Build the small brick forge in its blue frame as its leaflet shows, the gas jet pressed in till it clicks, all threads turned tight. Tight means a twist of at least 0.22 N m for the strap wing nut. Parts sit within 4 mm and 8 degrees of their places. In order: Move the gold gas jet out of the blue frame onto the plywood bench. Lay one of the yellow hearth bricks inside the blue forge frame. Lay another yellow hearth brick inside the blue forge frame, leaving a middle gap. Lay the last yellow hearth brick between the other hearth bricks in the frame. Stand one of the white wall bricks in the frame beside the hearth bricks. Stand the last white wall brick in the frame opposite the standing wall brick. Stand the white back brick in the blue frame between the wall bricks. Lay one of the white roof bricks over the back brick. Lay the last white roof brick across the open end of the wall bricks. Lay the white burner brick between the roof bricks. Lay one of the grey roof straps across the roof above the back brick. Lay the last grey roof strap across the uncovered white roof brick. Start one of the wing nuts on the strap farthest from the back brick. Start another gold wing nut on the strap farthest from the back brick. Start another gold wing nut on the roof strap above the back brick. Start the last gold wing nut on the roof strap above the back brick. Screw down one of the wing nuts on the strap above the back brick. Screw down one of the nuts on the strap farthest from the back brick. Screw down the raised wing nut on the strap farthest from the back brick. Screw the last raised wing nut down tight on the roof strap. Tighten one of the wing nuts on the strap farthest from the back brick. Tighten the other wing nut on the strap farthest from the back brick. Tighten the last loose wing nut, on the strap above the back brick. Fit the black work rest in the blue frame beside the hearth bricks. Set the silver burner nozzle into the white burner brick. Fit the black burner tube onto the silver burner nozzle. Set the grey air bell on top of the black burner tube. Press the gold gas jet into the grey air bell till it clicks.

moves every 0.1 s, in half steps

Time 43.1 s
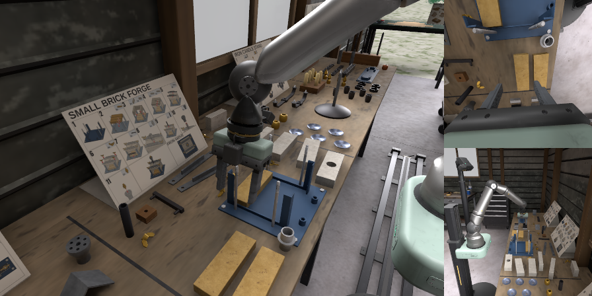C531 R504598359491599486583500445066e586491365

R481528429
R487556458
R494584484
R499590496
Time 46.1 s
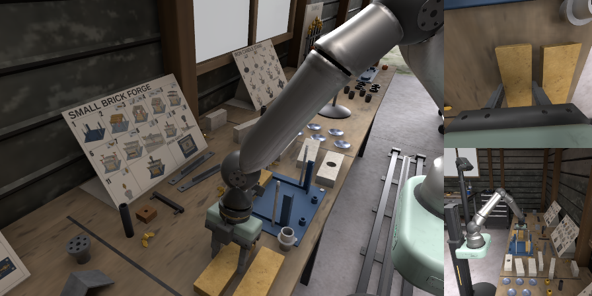C531 R501637349490598485583500445056e565509360

R500500500500500500490
R500500500500500500490
R500500500500500500490
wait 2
R500484500
R500464500
R499434498
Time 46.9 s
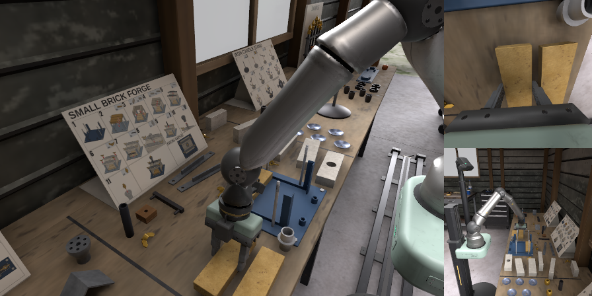C531 R501635349490598485583500445056e567507360

R498408501
R500396500
R500394500
R501398502
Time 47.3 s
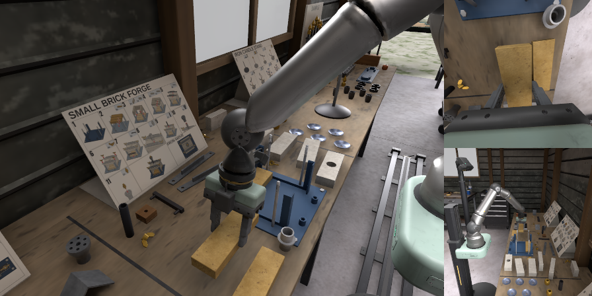C531 R501612348490598485583500445056e578498360

R505404509
R521428524
R538456544502500499500
R554478565
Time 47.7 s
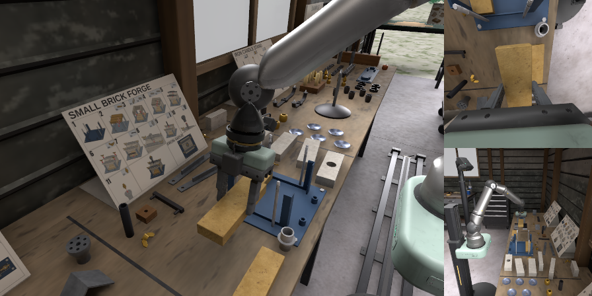C531 R506597354491599486583500445056e588490363

R562488574
R567492580502500499500
R568492578
R567492580
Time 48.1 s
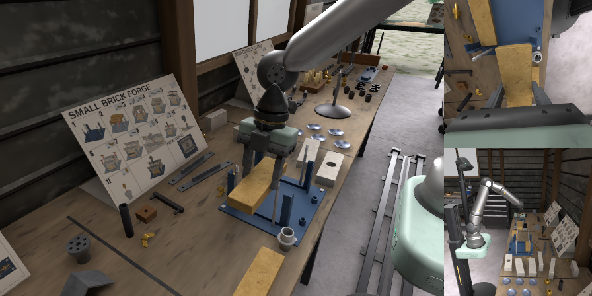C531 R520595371491599486583500445056e599485370

R567492580502498499500
R565492578
R567492577502500499500
R564494574
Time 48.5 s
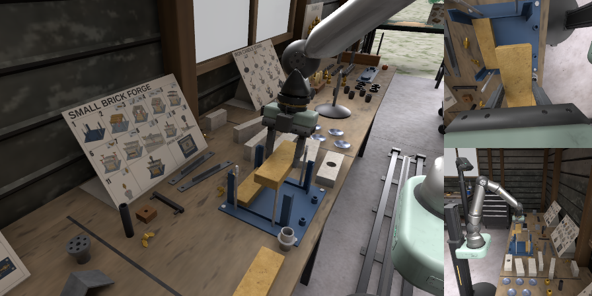C531 R535594389492599487584500446056e609481375

R556502568502500499500
R539526548
R521550524
R508556509
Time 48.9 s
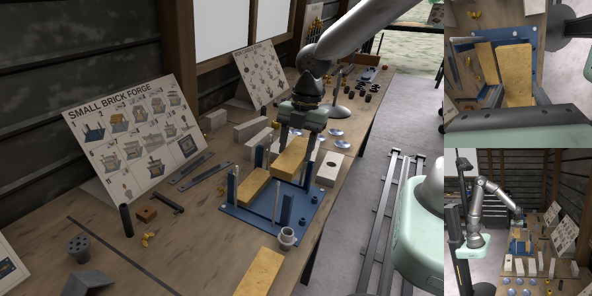C531 R544600399492599488584500446056e610481377

R503546503
R500530500
R500516500
hold
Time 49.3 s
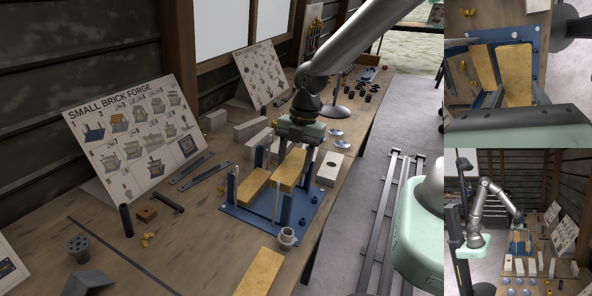C531 R545608400492599488584500446056e604483378

hold
hold
R499498498
hold
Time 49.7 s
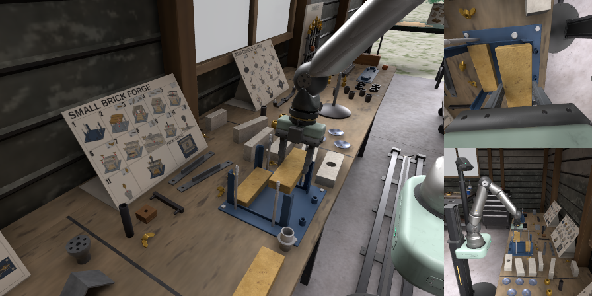C531 R544608400492599488584500446056e603483378

hold
hold
R503502500
R503506500501502502500
R500506500
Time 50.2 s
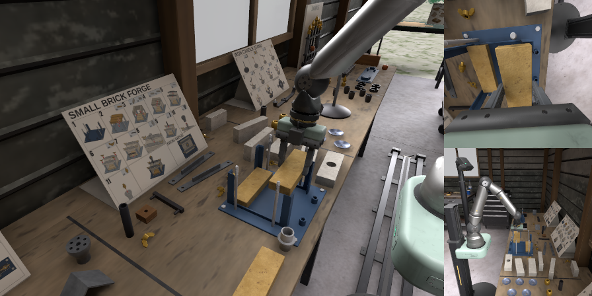C531 R545609400492599489583501445056e603483379

R499502498
R499500498
R497498497
R497500497498500501500
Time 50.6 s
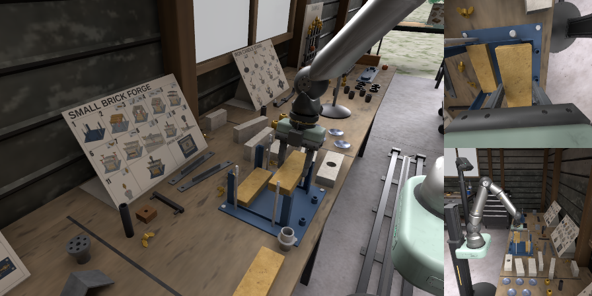C531 R544610399492599489584501445056e602484378

R500502500496500501500
R500504500494500502500
R500508500
R500520500
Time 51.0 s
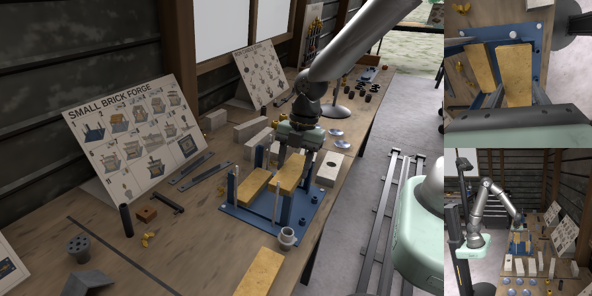C531 R544612399491599486584500445056e601484380

R500534500
R502550499
R502562499
R502566499
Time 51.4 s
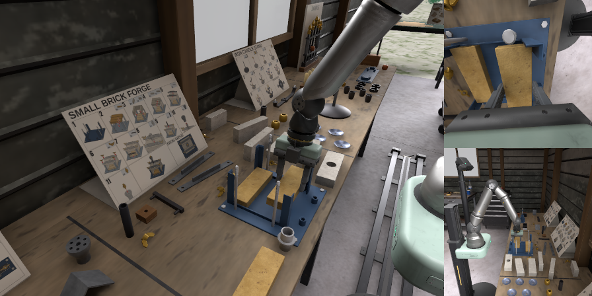C531 R544624399491599486584500445056e592488383

R502562499
R502546499
R502530499
R503518500
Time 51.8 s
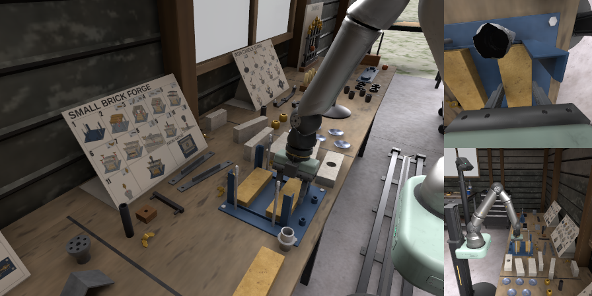C531 R545634399491599486584500445056e584494388

R504510499
R502502499
R502500499
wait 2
R500502500500500500510
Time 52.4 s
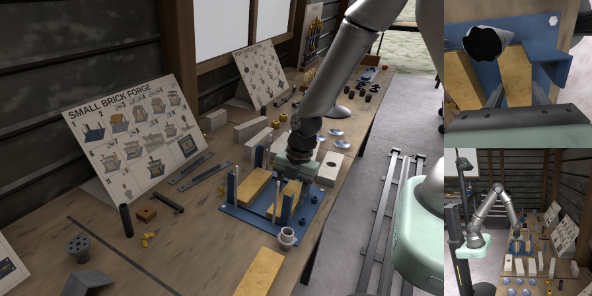C531 R545635399490598485583500445056e583495389

hold
hold
hold
R500492500
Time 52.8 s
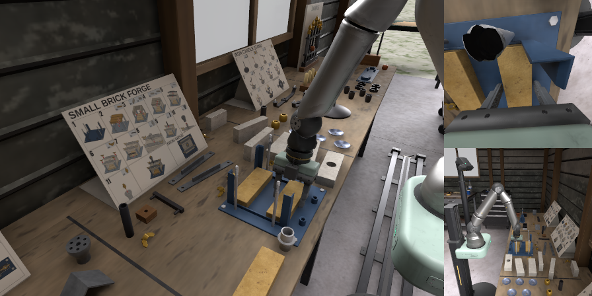C531 R545635399491598485583500445066e583495390

R500478500
R500460500
R502442499
R495440486502500499509
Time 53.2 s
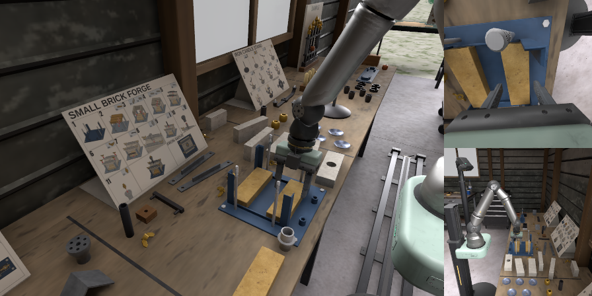C531 R545627399490598486583500445066e589490385

R483452462
R470468438503498497500
R463480421507498496500
R459488411507498496500
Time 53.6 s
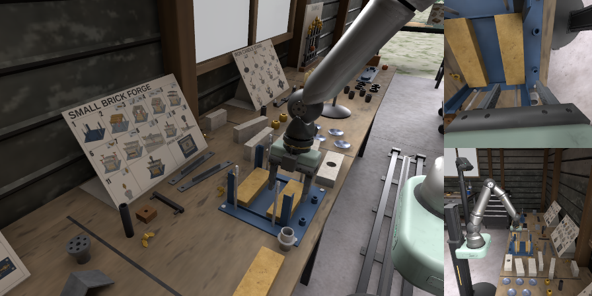C531 R538618384493599489584500446075e593487374

R458492409506500498500
R458494409505500496500
R458494406506498495500
R460496408507498496500
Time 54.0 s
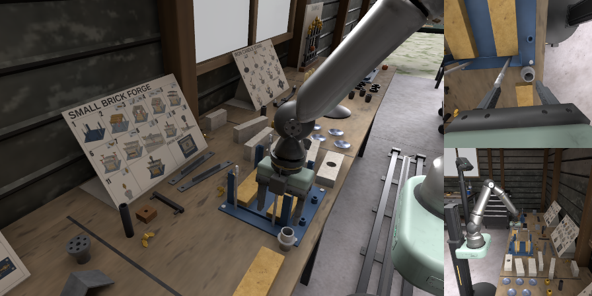C531 R530617366496600493584500446075e590489362

R460496408506498498500
R458498409505498496500
R458500412505498496500
R464506422506498498500
